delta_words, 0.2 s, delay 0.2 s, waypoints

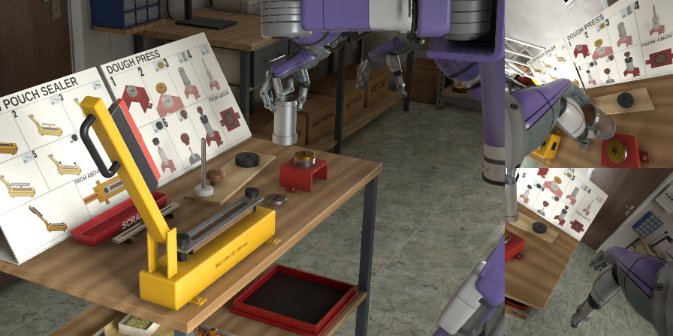R 322 563 1988, 0 100 0, -82 0 57, 96, tips 15 -12 123, 21 106 124, 4 106 125, -13 107 122. L 82 552 1807, 0 100 1, 100 0 3, 42, tips 15 -19 124, 24 -76 125, 6 -76 125, -10 -43 56. Base. Camera 737, 0 36 93, 100 -1 0

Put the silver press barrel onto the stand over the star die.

R right 0 tipaway 0 L right 30 up 1 near 4 ccw 25 close 15t503467489i497519496m500518494r500500500 B500500500
